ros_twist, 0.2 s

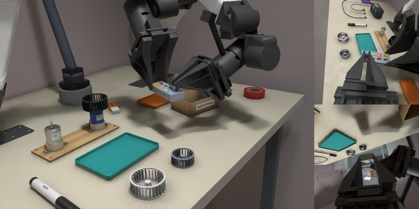R 339 -19 113, 62 -28 -73, 41 91 0, 34. L 409 -37 134, -32 -84 -44, -93 36 0, 10. Camera 772 -553 325, -59 72 -36, 78 62 -4

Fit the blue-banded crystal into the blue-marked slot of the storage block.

right_twist: {linear: {x: 0.000, y: 0.000, z: 0.000}, angular: {x: 0.00, y: 0.00, z: 0.00}}
right_gripper: {position: 0.024}
left_twist: {linear: {x: -0.007, y: -0.007, z: -0.006}, angular: {x: 0.03, y: 0.01, z: -0.01}}
left_gripper: {position: 0.009}
